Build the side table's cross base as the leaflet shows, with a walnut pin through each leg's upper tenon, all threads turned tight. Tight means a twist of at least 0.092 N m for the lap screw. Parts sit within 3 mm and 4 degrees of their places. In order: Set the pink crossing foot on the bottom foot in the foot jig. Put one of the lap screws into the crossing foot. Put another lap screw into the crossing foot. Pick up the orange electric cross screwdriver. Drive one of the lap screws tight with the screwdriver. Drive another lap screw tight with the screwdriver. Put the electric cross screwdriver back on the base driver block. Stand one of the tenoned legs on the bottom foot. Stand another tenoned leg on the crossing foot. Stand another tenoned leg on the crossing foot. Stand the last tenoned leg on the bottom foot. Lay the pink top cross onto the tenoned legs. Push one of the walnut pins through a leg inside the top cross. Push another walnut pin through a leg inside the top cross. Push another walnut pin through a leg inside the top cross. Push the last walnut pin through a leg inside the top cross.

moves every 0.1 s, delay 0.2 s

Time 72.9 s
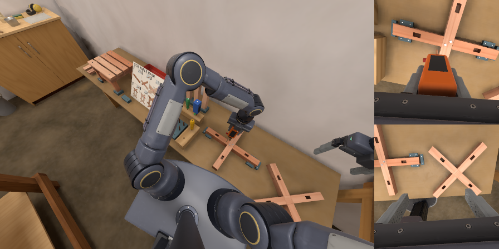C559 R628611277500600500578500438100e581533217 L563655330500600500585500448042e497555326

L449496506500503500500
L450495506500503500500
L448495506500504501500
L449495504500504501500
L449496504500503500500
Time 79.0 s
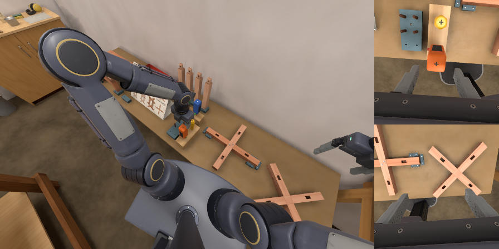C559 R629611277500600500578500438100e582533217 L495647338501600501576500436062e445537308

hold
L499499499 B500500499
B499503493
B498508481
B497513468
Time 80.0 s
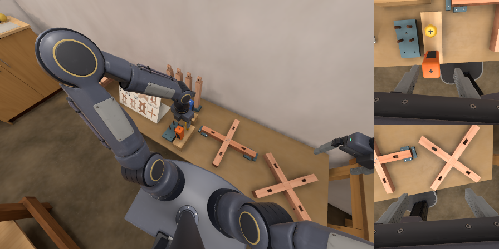C559 R629611277500600500578500438100e581533217 L495647338500600501576500436062e444537308

B493531425
B494529428
B494527432
B494525437
B495520449
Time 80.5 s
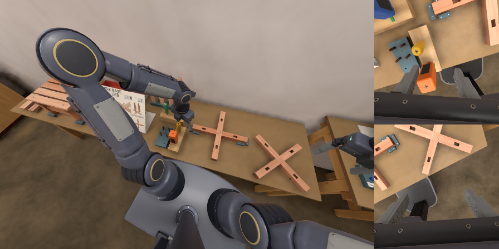C559 R629611277500600500578500437100e582533217 L495647338501600501576500436062e444537308

B496516460
B497511472
B499506486
hold
hold
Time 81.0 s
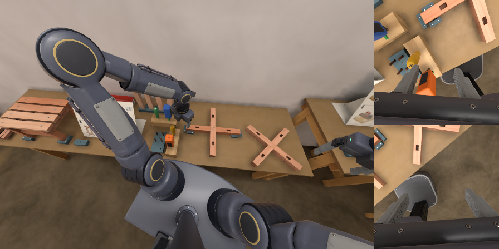C559 R629611277500600500578500437100e583533218 L496647338501600501576500436062e445537307

hold
hold
R500501500 L498499501500499500497
R503510509500497500500 L494495512500496500500
R507520518500493500500 L489490525500493500500
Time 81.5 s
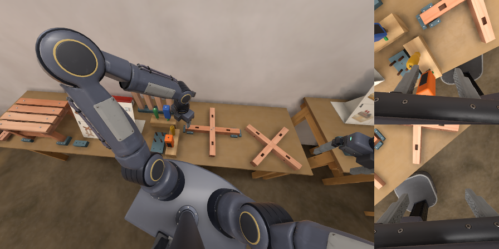C559 R629611277500600500578500438100e582533217 L495647338501600501577500436062e444537308

R510528527500490500500 L486485537500490500500
R512534532500488500500 L483482543500488500500
R513537533500488499500 L480482544500486500500
R513537532501488499500 L477482543500485500500
R513538533501487500500 L475482544500485500500
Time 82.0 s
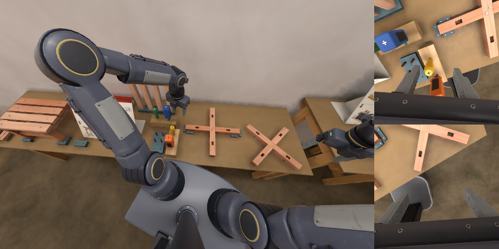C559 R634625290500600499587500451100e583532237 L489640356501600500586500449059e443538308

R513538533501487500500 L475482544500486500500
R512538533501487500500 L478482544500488501500
R512538532501487499500 L481482545501489501500
R513539532501487499500 L482484546501490500500
R512538531501488500500 L482487547500491500500
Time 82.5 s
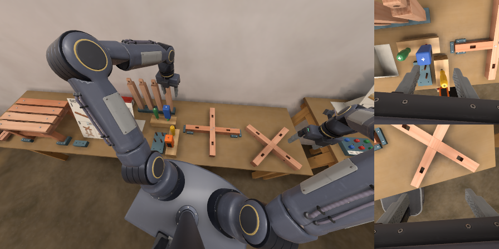C559 R641647308499600499596500473100e592542263 L477631380500600500596500473059e443541314

R510531525501490500500 L484494545500492500500
R507521518501493500500 L486503541501493500500
R503510509 L489515531501494500500
R500502502500499499500 L493525519
L496524509
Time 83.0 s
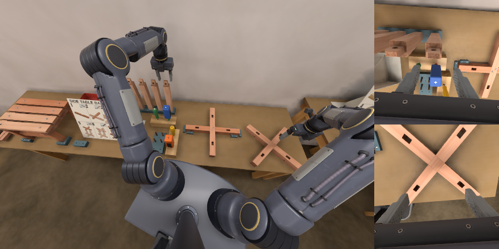C559 R646663321499600500600501491100e601557277 L468628404501600500599499489059e446551329

L499518502501499500500
L500510499
hold
L500499499
hold
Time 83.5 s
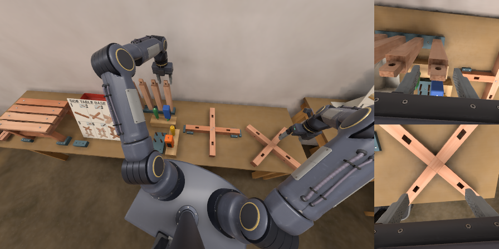C559 R646663321500600500600500491100e601557278 L467638408500600500600500491059e447557335

hold
hold
R501500498 L500499498
R502500498 L501498498
hold
L500499499
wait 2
L500509499500500501500
L501519499
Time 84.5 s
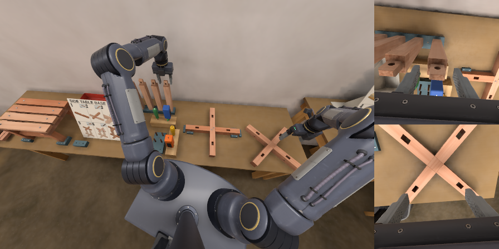C559 R647664321500600500600500491100e601557278 L467638408500600500600500491059e447557335

L501520499e498510508
L499517499
L499516499
L499515498
L500509499
